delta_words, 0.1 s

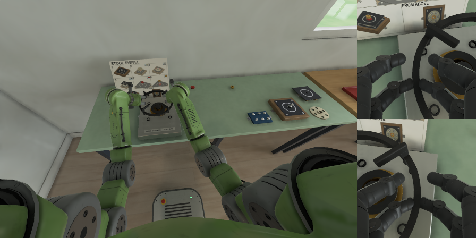R -44 547 563, -18 74 65, 96 -1 28, 28, tips 18 -22 147, 18 22 146, -18 10 143, -18 -10 142. L -249 547 540, 5 73 68, 100 -1 -6, 28, tips 18 22 146, 18 -22 146, -18 -10 143, -18 10 143. Base. Camera 721, 0 81 58, 100 0 0

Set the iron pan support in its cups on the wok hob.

R right 1 down 4 away 1 tipaway 0 close 1t500501499i500500500m500484492r500516491 L right 1 down 4 away 1 tipaway 0t500500500i500500500m500516492r500484491 B500500500
